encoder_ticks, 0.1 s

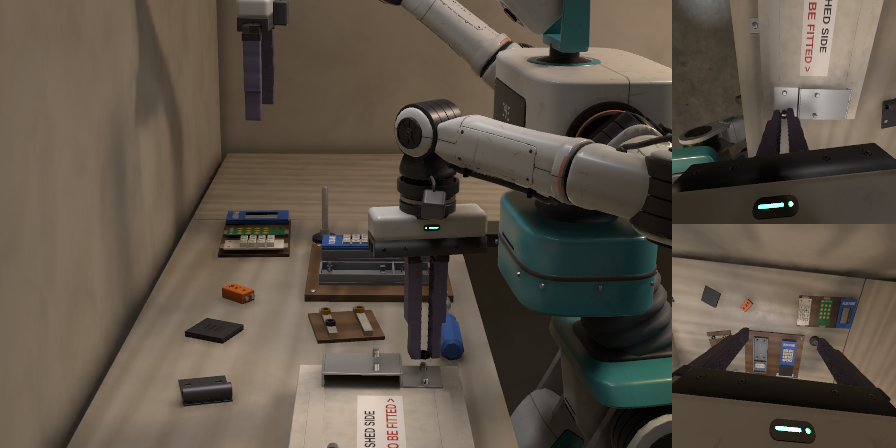R joints 131 23 -110 69 -55 102 -130, 499 -160 268, 0 0 -100, -13 -99 0, 128. L joints 138 83 -126 134 -79 94 144, 306 333 67, 0 0 -100, 100 8 0, 12. Torso joints 302. Base. Camera 471 1493 560, -5 -96 -28, -100 5 0
3540,2313,800,2834,1426,3207,571,128,3615,2988,609,3568,1154,3121,3689,12,302,0,0,2048

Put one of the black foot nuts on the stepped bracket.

3539,2313,800,2834,1426,3207,571,128,3608,2991,606,3570,1144,3114,3688,0,302,0,0,2048
